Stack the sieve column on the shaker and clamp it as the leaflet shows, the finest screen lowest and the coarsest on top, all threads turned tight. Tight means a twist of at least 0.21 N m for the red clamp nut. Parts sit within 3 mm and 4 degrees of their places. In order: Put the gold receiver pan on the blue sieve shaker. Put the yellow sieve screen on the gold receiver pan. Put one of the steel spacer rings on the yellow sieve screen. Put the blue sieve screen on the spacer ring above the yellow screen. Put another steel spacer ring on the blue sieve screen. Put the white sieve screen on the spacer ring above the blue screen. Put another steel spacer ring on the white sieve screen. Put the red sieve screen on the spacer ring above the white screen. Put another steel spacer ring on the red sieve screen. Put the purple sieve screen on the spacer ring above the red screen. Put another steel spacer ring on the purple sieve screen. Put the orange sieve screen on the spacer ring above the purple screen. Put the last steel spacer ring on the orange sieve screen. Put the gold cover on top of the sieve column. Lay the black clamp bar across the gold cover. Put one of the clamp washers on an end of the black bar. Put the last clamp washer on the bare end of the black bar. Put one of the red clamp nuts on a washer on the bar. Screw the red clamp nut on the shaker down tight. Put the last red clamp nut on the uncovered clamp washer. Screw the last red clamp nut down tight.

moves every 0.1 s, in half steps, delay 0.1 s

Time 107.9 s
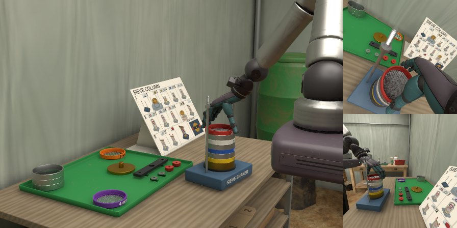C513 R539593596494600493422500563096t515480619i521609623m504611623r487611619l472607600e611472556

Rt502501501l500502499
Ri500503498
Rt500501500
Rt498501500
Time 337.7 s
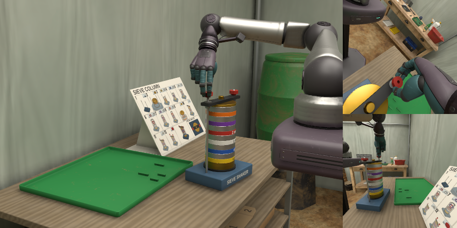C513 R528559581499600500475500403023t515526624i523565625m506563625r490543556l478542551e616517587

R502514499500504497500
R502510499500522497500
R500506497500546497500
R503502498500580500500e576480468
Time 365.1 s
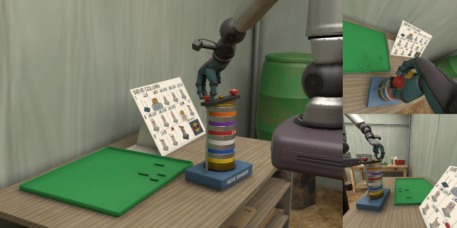C513 R528562581500600499451501587036t515521624i524572625m506572626r490540566l479539559e590451511

R502498503503458500500
R504500502503456500500
R501500502501454502500
R501498502500452500500
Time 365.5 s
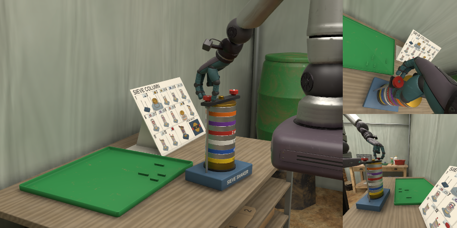C513 R528562581500600500432500574036t515521624i524572625m506572626r490540566l479539559e593452514

R501498502500450500500
R500496500501450502500
R500498500501446502500
R500498500500424503500
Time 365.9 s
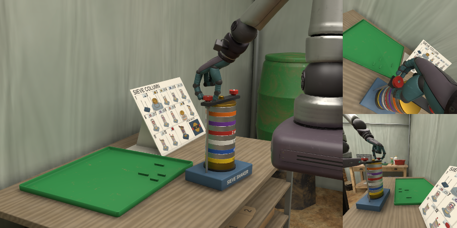C513 R528563581501600500417501556036t515521624i524572625m506572626r490540566l479539559e597452519

R501498502501396502500
R501498502500376503500
R502498503501364502500
R504498502500362500500
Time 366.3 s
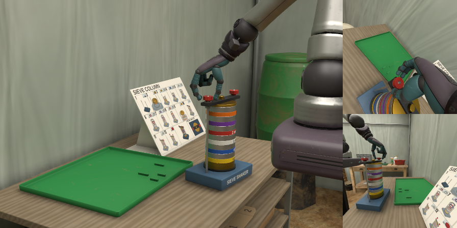C513 R527562581500600500400500501036t515521624i524572625m506572626r490540566l479539559e609460540

R504500502500360500500
R504502499500360500500
R504502499500362500500t500505500i500496500m500495500
R504502499499380498500m500494500
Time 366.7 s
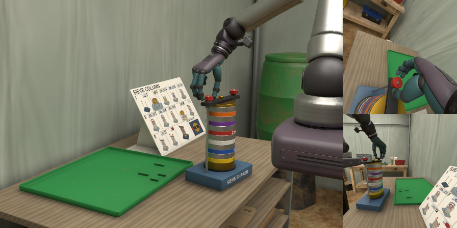C513 R528562581499600501422500438036t515521624i524572625m506572626r490540566l479539559e611469556

R502500499499402498500t500505500i500496500m500494499
R502500499499436498500t500504500i500496500m500494499
R500500497t500499500i500499500m500499500
Rt500506498i499499499m500498499
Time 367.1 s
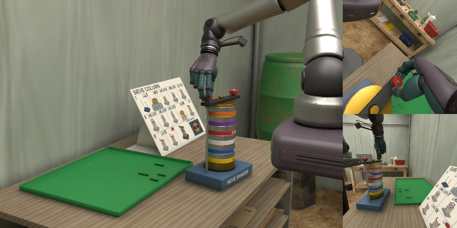C513 R528562581499600500471499404026t516525625i524567625m506566625r490540566l479539559e604479569

R503500498502498499500t500513497i499496499m500495498r500500497l500500498
R502500499502518499500t500515496i499494498m500494497
R500500497500542500500t500511497i500496499m500495498r500500497l501500497
R500500497500578500500r500500497
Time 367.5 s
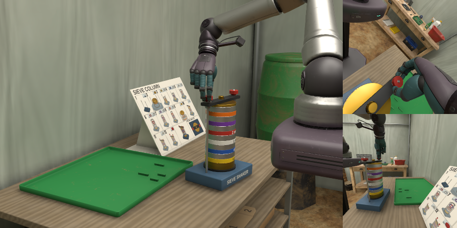C513 R528562581500600500470500405024t516527624i524566625m506566625r490540563l479539557e604479568

R500498497500606500500t500510498l501501498
R500498497500626500500r500500497l500500498
R500498497500636500500
R500498497501640502500r500501497l500500498
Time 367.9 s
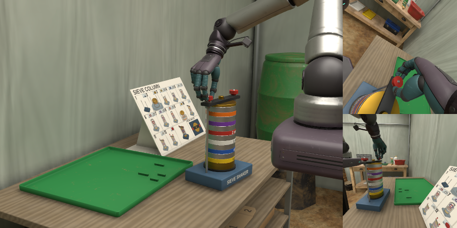C513 R528562581500600500430500429025t515527624i524566625m506566625r490540561l479540555e610472559

R500500497501642502500t502512497l500501498
R502500499501642502500t502514496i499496499m500494498r500501498l500501498
R502500499500638500500t503516496m500493498r500501498
R502500499501614502500t503517495i499495499l500501499
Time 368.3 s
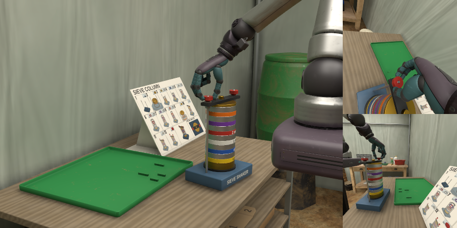C513 R528562581500600500400500498024t514526624i524565624m506566625r490541558l479540552e609459539

R502498499501586502500m499492497r499501499
R502498499501562502500t503516496r499501499l500501499
R502498499500550500500
R500498497502546499500t502513497i499496499m500493498
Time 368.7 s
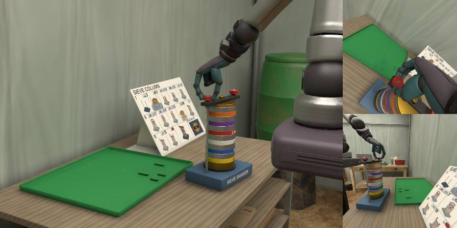C513 R528563581500600499414500551024t515527624i524566625m506566625r490542556l478541551e599453522

R500498497502544499500t502511497
R500498497500544500500t502510497i499496499m500494498r500501500
R500498497500544500500t502512497m500493498
R500498497500542500500t502514496i499494498m500492497
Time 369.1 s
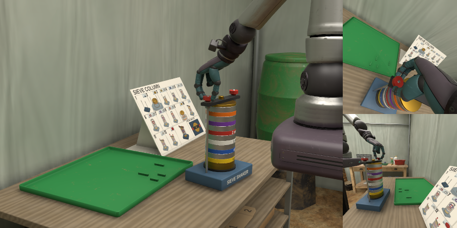C513 R528563581500600500429500570024t515527624i523566625m506566625r490543556l478542551e593452515

R500498497500542500500t502515496
R502498499500542500500m500491497
R500498500500542500500
R500498500500546500500
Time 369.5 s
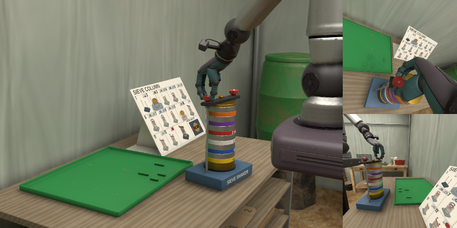C513 R528563581500600499449501586024t515528624i523566624m506567625r490543556l478542551e589451511

R500498500502562499500e473502498
R500498500502580499500
R500498500502598499500
R500498500502616499500
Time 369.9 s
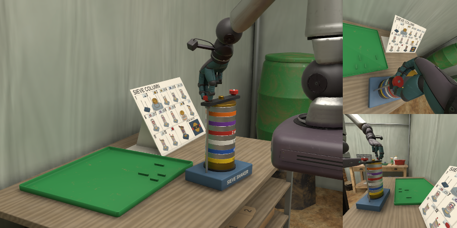C513 R528563581500600499482501598024t515528624i523566624m506567625r490543556l478542551e585452511

R500498500502630499500
R502498499502638499500
R502498499500640497500
R502498499499642498500
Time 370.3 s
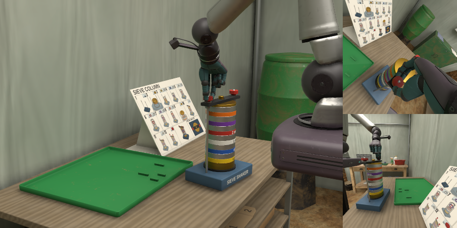C513 R528563581499600500540501592024t515528624i523566624m506566625r490543556l478542551e575454515

R502498499499642498500
R502498499497642500500
R500498497497634500500
R500498497497614500500
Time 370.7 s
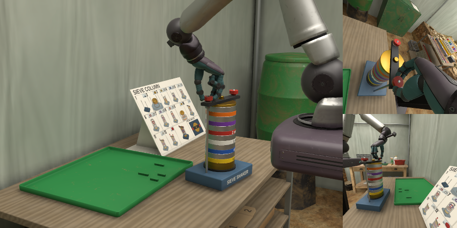C513 R528563581499600501596501529024t515528624i523566624m506566625r490543556l478542551e557462524

R500498497497586500500e465530543
R502498499497552500500
R502498499t500510498i500496500m500493498
Rt500509498m500494498
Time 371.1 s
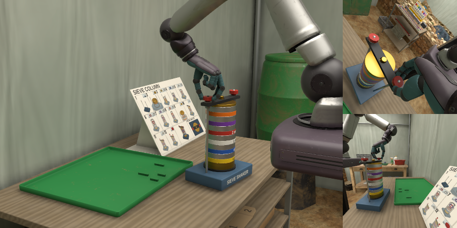C513 R528563581500600501599500484024t516528624i523566624m506566625r490543556l478542551e553465529

hold
hold
R502498499500478500500t500508498i499497499m500494498
R502498499500450500500t500503499i500499499m500498499
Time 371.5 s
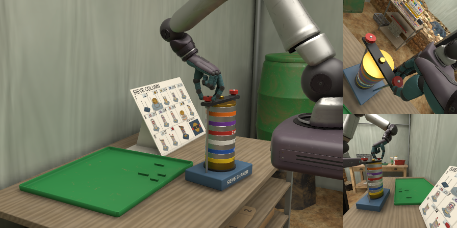C513 R528563581500600500598500482024t516527624i524567625m506567625r490543556l478542551e553465529

R502498499500414500500t500499500i500501500m500501500
R502498499500384500500t499497500i500503500m500503500
R502498499500364500500t499495500i500505500m500505500
R503498498500354500500i500504500
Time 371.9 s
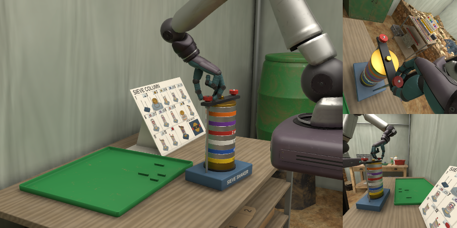C513 R528563581500600500598500519028t516525624i524568625m506568625r490543556l478542551e557462525

R502498499502350499500m500503500r500499502l500499501
R502498499502350499500r500498505l501498505
R500500497502348499500r500499504l500499504
R502500496500352500500r500497504l501498504
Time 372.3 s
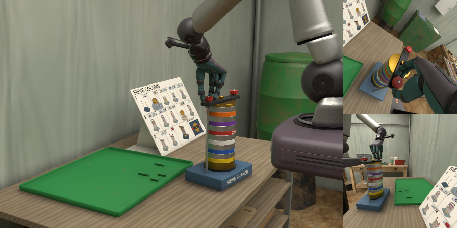C513 R528562581500600500546500589036t516522624i524572625m506573625r490542559l478540554e575454515

R504500495501374502500r500498504l501499504
R505498496501398502500l501499504
R503498498501418502500r500500502
R502498499501428502500t499500500r500500502
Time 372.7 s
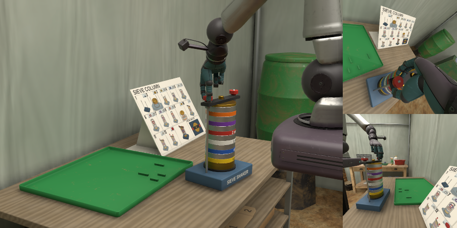C513 R528563581500600499480501598036t516522624i524572625m506573625r490540564l479539558e586452511

R503498500501436502500e528498504
R504498502501446502500r500501501
R502496503503452500500
R502498503503456500500
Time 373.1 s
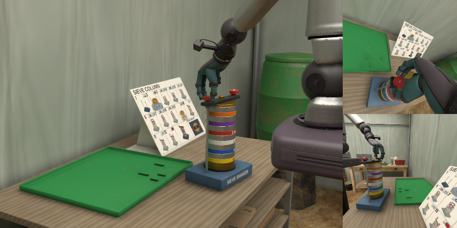C513 R528563580500600499448501586036t515522624i524572625m506573625r490540565l479539559e590451511

R501498502503458500500
R501500502501458502500
R501498502500458500500
R501498502500454500500e537506543
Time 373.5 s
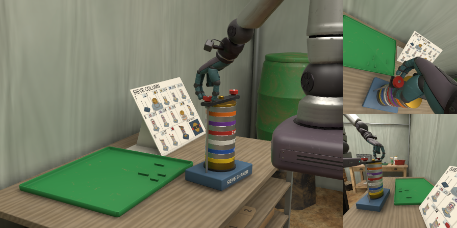C513 R528563581500600500430500571036t515522624i524572625m506573625r490540566l479539559e593452515

R501498502500440500500
R501498502500428503500
R501496502500418503500
R501496502501400504500
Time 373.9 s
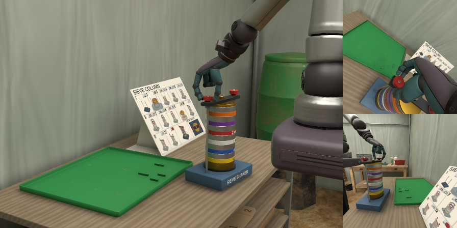C513 R528563581501600499411501545036t515522624i524572625m506573625r490540566l479539559e601454525

R501496502501380502500
R501498502501364502500e552566636
R504498502501354502500
R503500500500352500500
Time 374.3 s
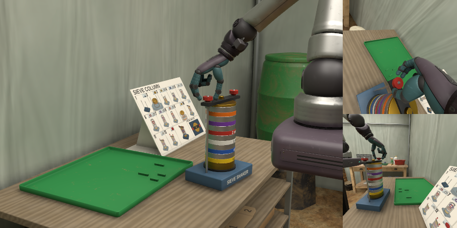C513 R528562581500600500400500492036t515522624i524572625m506573625r490540566l479539559e609460539

R503502500500352500500t500503500i500497500m500496500
R504502502499370498500t500505500i500496500m500495500
R503502500499392498500i500496500m500495500
R502502499499428498500t500499500i500496500m500495500
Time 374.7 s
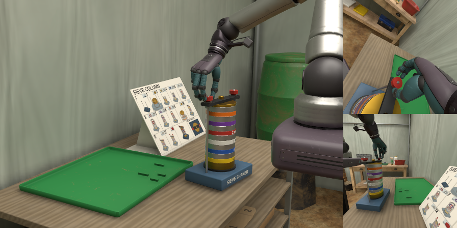C513 R528562581499600500436500423031t515523624i524570625m506569625r490540566l479539559e608472560

Ri500496500m500495500
Ri500496500m500495500
R503500498t500501500i499500500m500499500
R504500499502516499500t501507499i499498499m500498498
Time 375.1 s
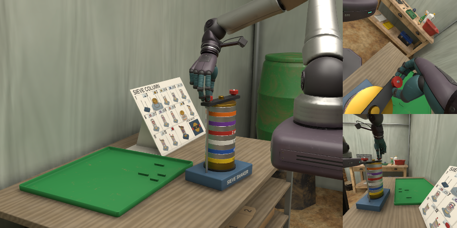C513 R528562581500600500463499407027t515522624i524566625m506564626r490540566l479539559e604477567

R503500500500538500500t501513497i499495498m500495497r500500497l500501498
R503500498500572500500t501515496i499493498m500493497l501500497
R503498498500602500500t502515496i499492498m500492497r500500497l501500497
R502498496500622500500r500500497l501501498
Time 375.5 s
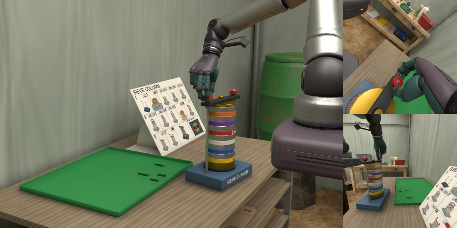C513 R528563581500600500443500418023t514526624i523565625m506564625r490540563l479539557e608473561

R500498497500632500500l501500498
R502498499500636500500r500500497l500500498
R503498498500638500500
R503498498501640502500t504515496i499494498r500501497l500500498
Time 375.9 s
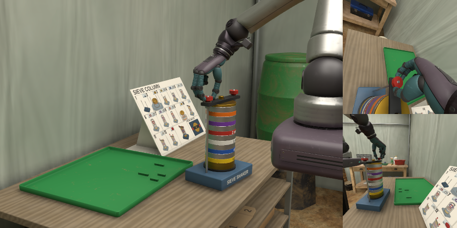C513 R528563581500600500403500475023t514526624i523564625m506563625r490540560l479539554e609461542

R503500498500638500500
R503500498501616502500
R502498496501588502500r500501498l500501499
R502498496501562502500
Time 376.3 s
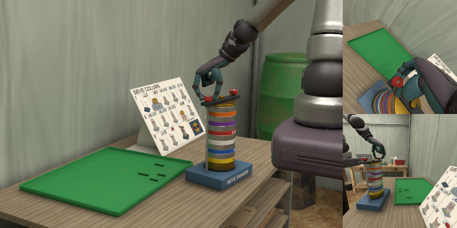C513 R528563581500600499410501543023t514526624i523565625m506563625r490541558l479539553e599453523

R502498496500550500500
R502498496500544500500i499493498r499501499l500501499
R501498494502542499500
R501498494500542500500
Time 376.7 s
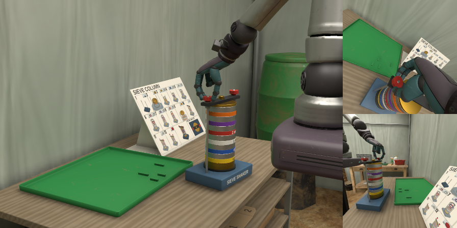C513 R528563582500600499426500567023t515527624i523565625m506564625r490542556l478541551e593452516

R499498496500542500500
R499498496500542500500
R499498496500542500500
R499498496503542500500
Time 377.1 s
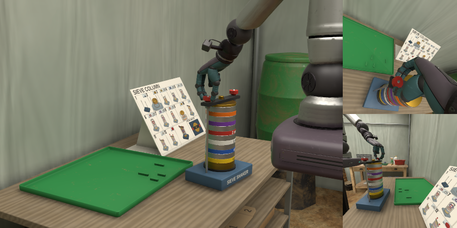C513 R528563581500600499443501582023t514527624i523565625m506564625r490542556l478541551e589452512

R499498496503544500500
R499498496502544499500t505514497i499492498r500501500l500501500
R500498497500564500500
R499498498500588500500
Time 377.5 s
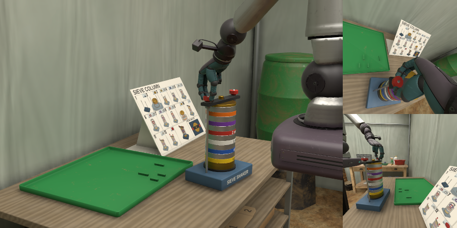C513 R528563581500600500461500592023t514527624i523566625m506564625r490543556l478541551e588452511

R499498498502610499500
R498498497502624499500
R498498497502620499500
R498498497502604499500
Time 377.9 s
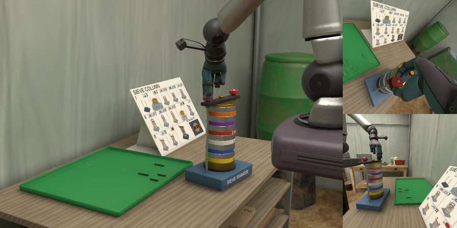C513 R528563581500600499513501599023t515527624i524566625m506564625r490543556l478542551e581453514

R498498497502574499500
hold
Re480504500
hold
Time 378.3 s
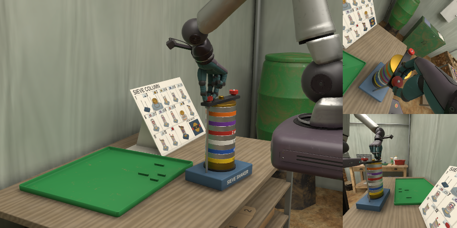C513 R528563581500600500557500582023t515527624i524565625m506564625r490543556l478542551e571455518

hold
hold
hold
R499498498500498500500t504513496
R499498498500482500500t502506499i499496499m500496499
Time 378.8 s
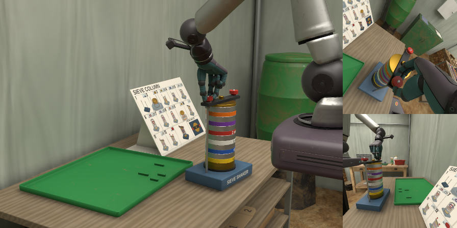C513 R528563581500600500559500581023t515527624i524566625m506564625r490543556l478542551e570455517

R499498498500460500500t500499500i500501500m500501500
R499498498500430500500t500498500i500502500m500502500
R499498498500406500500t500496500i500504500m500504500
R499498498500390500500t500496500i500504500m500504500
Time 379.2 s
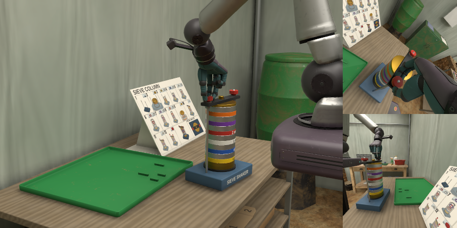C513 R528563581500600500544500590027t515525624i524568625m506566625r490543556l478542551e574454516

R500498497501386502500i500502500
R503498498501398502500t500499500i500501500m500503500r500499501l500499501
R503498498501416502500r500499502l500500503
R504498499500428500500i500501500m500502500r500498506l500499504
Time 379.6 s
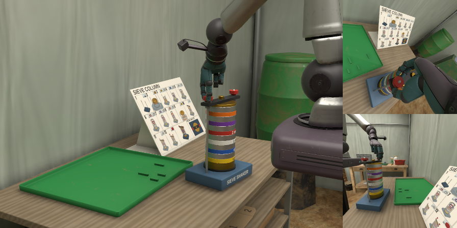C513 R528563581500600499480501598034t515522624i524571625m506571625r490543556l478542552e586452511

R503498500501436502500t500505500i500496500m500495500r500498509l501497507
R501498502501444502500e524500509
R502498503503450500500i500496500m500499500l501499504
R501498502503458500500t500503500i500496500m500501499
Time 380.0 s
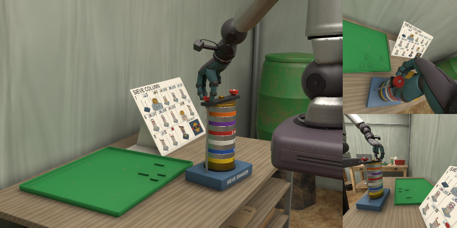C513 R528563581500600499449501586027t515526624i524568625m506569626r490540565l478539559e589451512

Rt500503500i500496500
R501498502t500499500i500500499m500499500
R501498502500494500500t500505499i500499500m500496500r500500499l500500499
Rt500509498i499497499m500494499r500500497l501500497
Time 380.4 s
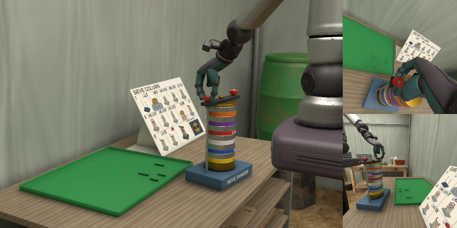C513 R528563581500600500436500577027t516526624i524566625m506569625r490540566l478539560e591452513

Ri499496499
Rt500511498i499495499m500495499r500500497l501501497
Rt500511497m500495498r500500497
Rt500512497i500495499l500500498
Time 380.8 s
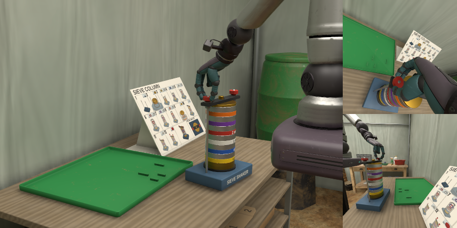C513 R528563581500600500436500577024t516527624i523565625m506567625r490540562l479540556e591452513

R503500500500504500500t500516495i499493498m500493497r500500497l500500498
R503500500500516500500t501520494i499491497m500491497l500500498
R503500500500528500500t501523493i499489497m500490497r500501497l500501498
R503500500500536500500t501526491i498488497m499488496l500501498
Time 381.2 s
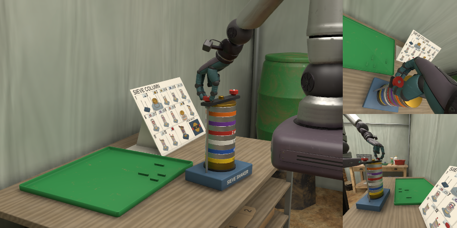C513 R528563581500600500439500579022t516528624i524564625m506566625r490540559l479540554e590452512

R503500500500548500500t502520494i498491498m499490497r500501498l500501498
R503500500500558500500m499489496r500501498
R504500502500566500500t504522492i498489496m500488495l500501499
R504498502503570500500t504525491i498488496m500486495r500501499
